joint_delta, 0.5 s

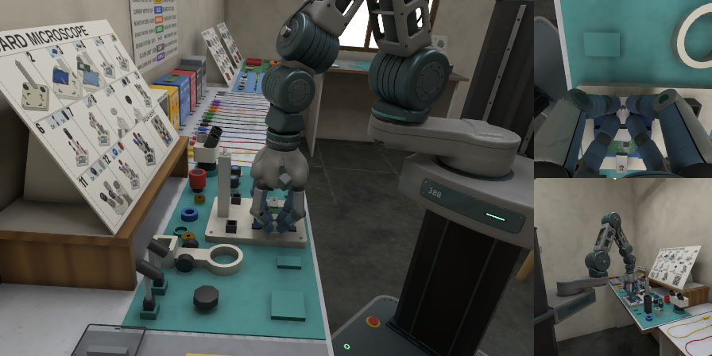R joints 54 -38 20 137 0 23 70, 412 -214 825, 0 0 -100, 5 -100 0, 17, tips 0 -18 158, 18 0 158, 0 18 158, -18 0 157. Torso joints 591. Base. Camera 868 204 1215, -64 -63 -43, -72 69 7

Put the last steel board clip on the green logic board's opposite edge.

R499500504499501498500510t500495500i505500499m500505500r495500500 B500500500
